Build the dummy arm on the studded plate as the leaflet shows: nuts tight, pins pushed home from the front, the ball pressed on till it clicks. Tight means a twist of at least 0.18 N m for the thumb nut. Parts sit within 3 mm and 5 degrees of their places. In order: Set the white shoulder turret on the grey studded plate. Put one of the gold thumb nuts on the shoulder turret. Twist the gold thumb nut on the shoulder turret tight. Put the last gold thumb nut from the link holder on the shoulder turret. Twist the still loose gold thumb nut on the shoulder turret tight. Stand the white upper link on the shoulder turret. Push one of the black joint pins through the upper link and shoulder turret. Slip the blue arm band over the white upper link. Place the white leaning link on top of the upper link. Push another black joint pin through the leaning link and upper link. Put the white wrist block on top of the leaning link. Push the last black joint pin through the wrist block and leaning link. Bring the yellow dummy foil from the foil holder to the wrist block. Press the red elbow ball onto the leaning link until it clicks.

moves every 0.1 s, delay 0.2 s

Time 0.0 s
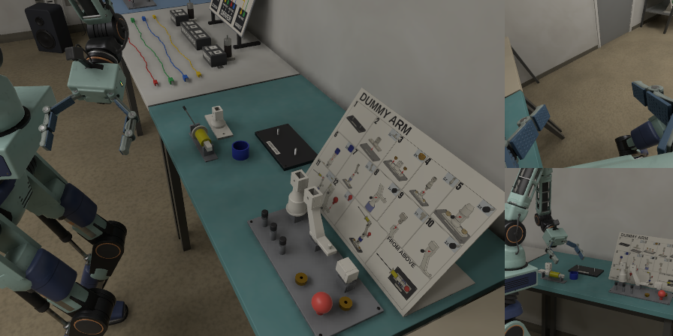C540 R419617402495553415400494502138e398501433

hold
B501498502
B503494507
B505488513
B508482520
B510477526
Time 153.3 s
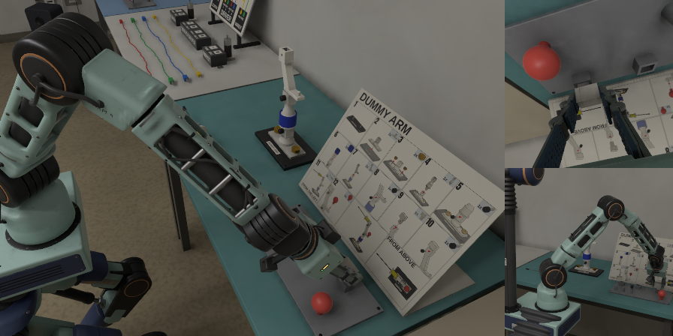C540 R547665369558577527459499591037e442555368

hold
hold
R500495500
R500489500
R500481500
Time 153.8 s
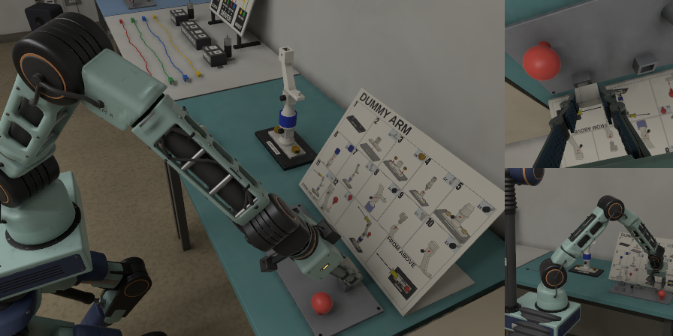C540 R547665369558577527459499591037e442555368

R501474502
R502467508
R504465516
R506464526
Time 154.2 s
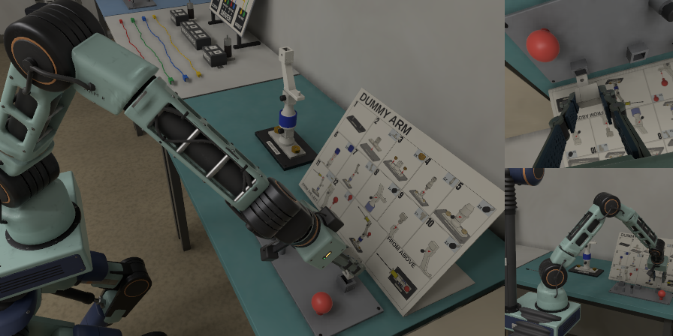C540 R547656369558577527459499591037e439552371

R506463533
R504464538
R501467539
R500469541
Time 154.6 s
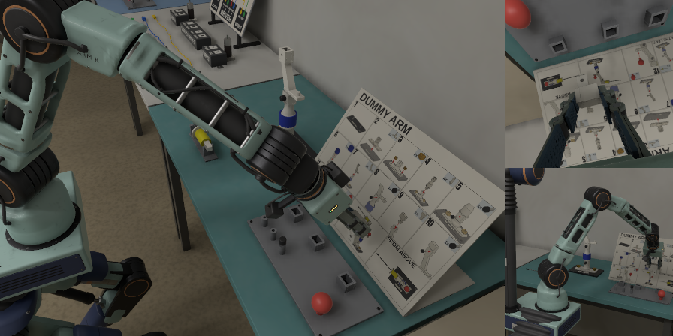C540 R549640381558577527459499591037e434546380

R498470542
R497472543
R496473543499500500500
R496473545
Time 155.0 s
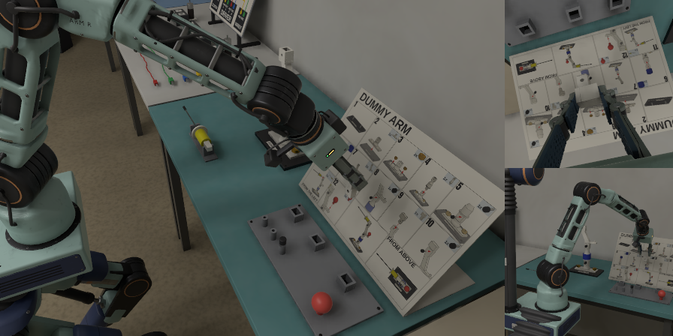C540 R549627399558577526459499591037e427542389

R495473545
R494475545
R493475545
R492476547
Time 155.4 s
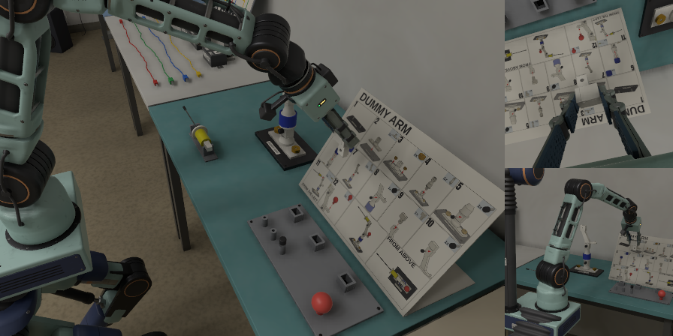C540 R547615418558578526459500591037e422539396

R492477546500500499500
R492477547
R491477548
R490479547
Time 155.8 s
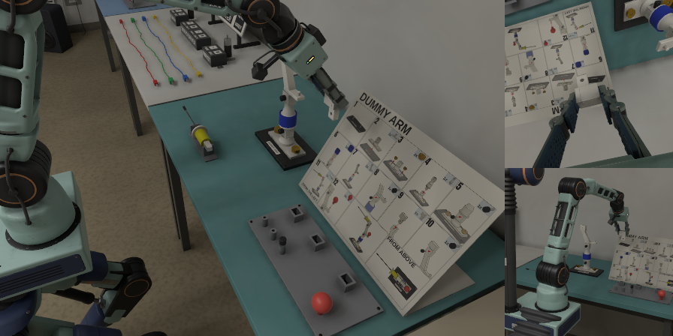C540 R543605439558577525459501591037e418538402

R489480548
R489481548
R488482549
R487484548
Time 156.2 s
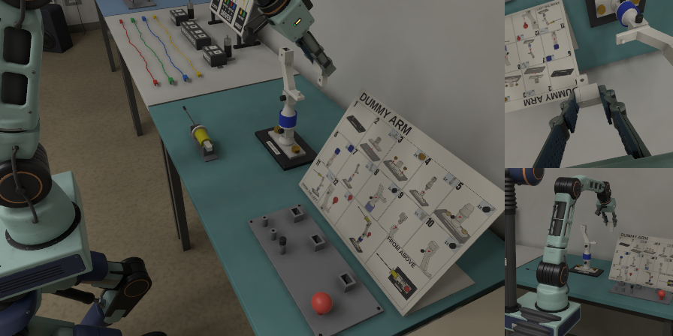C540 R539595459558577525459501591037e416538407

R485485549
R484488549499500499500
R482493547
R480500542
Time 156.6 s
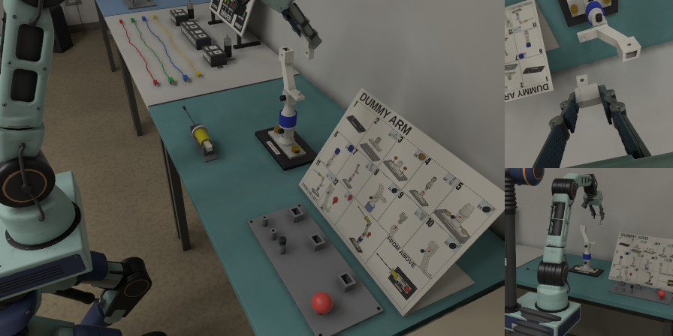C540 R532589480558577525459501591037e417540415

R479505535
R482508525
R488508514
R495505505
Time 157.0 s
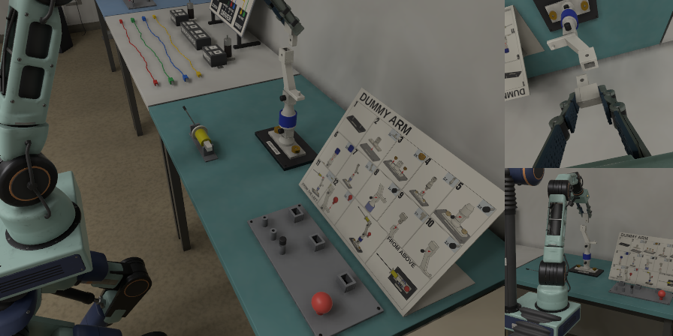C540 R524589497559577524460502591037e416542422

hold
hold
R500502500
R499505500
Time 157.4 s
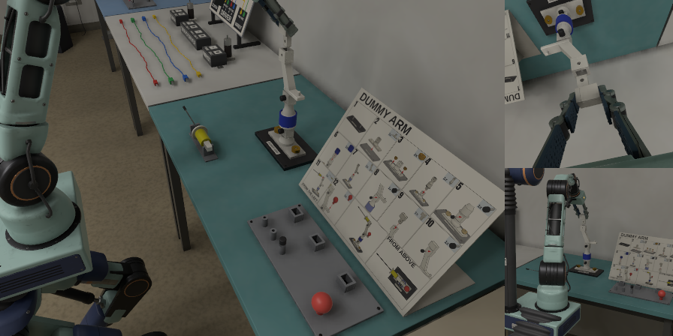C540 R522591500559577525459502591037e415542423

R499508500
R499508499
R500505500
hold
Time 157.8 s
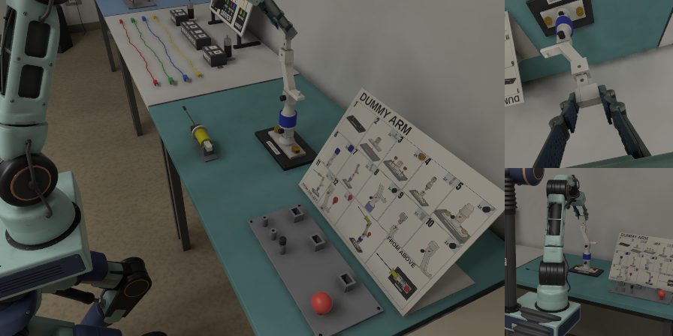C540 R521593500559577525459502591037e415542423

hold
hold
R500507499
R500514499e497500503
R500515500
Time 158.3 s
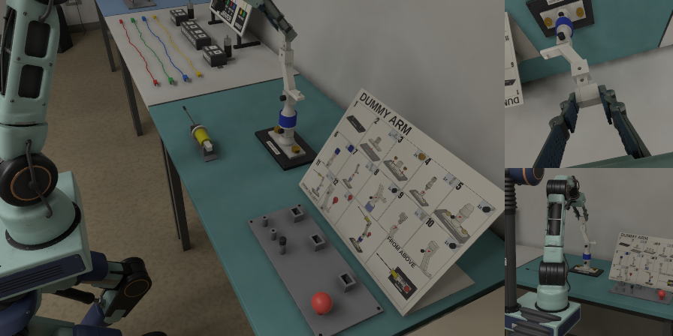C540 R521594500559577525459502591037e415542423

R500511500
R501506499
hold
R499501500
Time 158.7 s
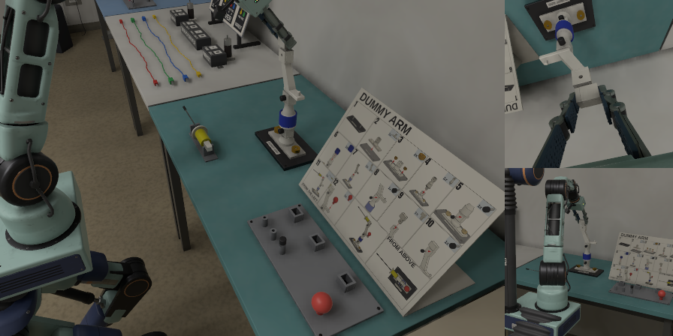C540 R521599500559577525459502591037e414542424

hold
R500501500500500500515
R501501500500500501514
hold
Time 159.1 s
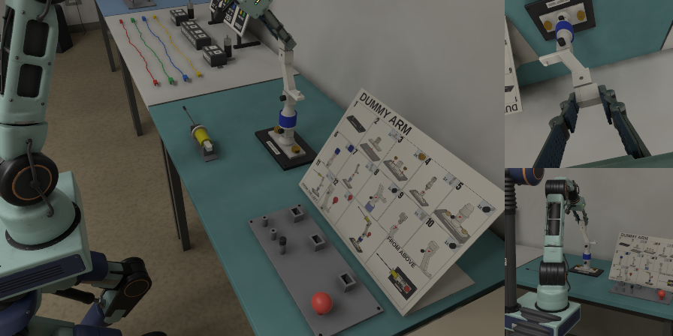C540 R521600499559577525459502591037e414542424

hold
hold
hold
hold
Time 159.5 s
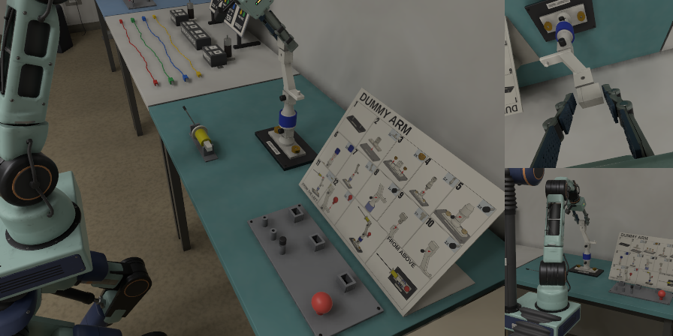C540 R521600499558577525459502591051e414542424

hold
R496495498
R491489496
R485480493500500499500
R481475489499499499479
